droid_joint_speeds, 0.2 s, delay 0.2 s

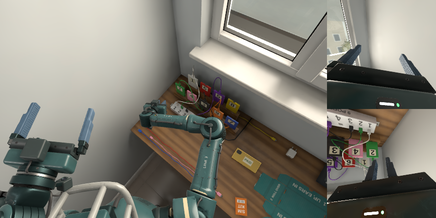R joints 90 28 -105 95 40 -81 95, 604 -161 224, 68 -30 -66, 33 94 -9, 24. L joints 147 17 -63 98 -110 100 -122, 322 -1 802, 97 -20 -11, 22 95 21, 110. Torso joints 489. Base. Camera 120 -249 1142, 43 8 -90, -13 -98 -15

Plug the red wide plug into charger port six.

[-0.21, -0.04, -0.06, 0.00, 0.09, 0.74, -0.75, 0.78, -0.04, 0.03, -0.01, 0.14, -0.01, 0.02, 0.10, 0.00, 0.036, 0.000, 0.000, 0.00]
